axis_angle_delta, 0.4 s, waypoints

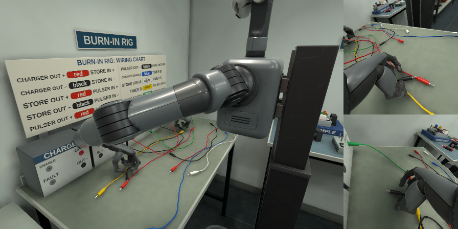R 479 -267 20, 32 -13 -94, -67 -73 -13, 12, tips 17 26 107, 26 67 109, 6 44 75, -13 40 67. L 439 271 20, -22 25 -94, 46 88 13, 13, tips 17 -26 107, 26 -67 109, 6 -44 75, -13 -40 67. Base. Camera -53 717 495, 49 -80 -33, -85 -52 0

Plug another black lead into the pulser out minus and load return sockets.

right position: 0.3 -0.1 -2.2; rotation: -0.01 0.02 -1.00 0.5; gripper: 1.3; thumb: 0.0 0.0 0.0; index: 0.0 0.1 0.0; middle: 0.0 0.0 0.0; ring: 0.0 0.0 0.0
left position: -0.2 0.2 -2.3; rotation: -0.20 -0.66 0.73 0.1; gripper: 1.3; thumb: 0.0 0.0 0.0; index: 0.0 0.0 0.0; middle: 0.0 0.0 0.0; ring: 0.0 0.0 -0.1
base: 0.0 0.0 0.0
